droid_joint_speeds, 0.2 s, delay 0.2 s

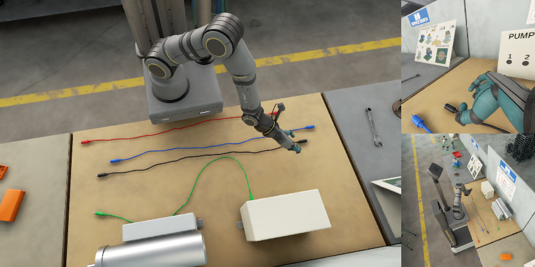R joints -57 42 -6 118 -2 -40 68, 357 428 53, -9 76 -64, 99 11 0, 18, tips 14 18 90, 14 61 92, 5 36 62. Torso joints 574. Base. Camera 636 36 918, -41 5 -91, 19 98 -3

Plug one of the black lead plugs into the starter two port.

[0.00, 0.00, 0.00, 0.00, 0.00, 0.00, 0.00, 0.77, 0.000, 0.000, 0.000, 0.000, 0.000, 0.000, 0.000, 0.000, 0.000, 0.000, 0.000, 0.000, 0.00]
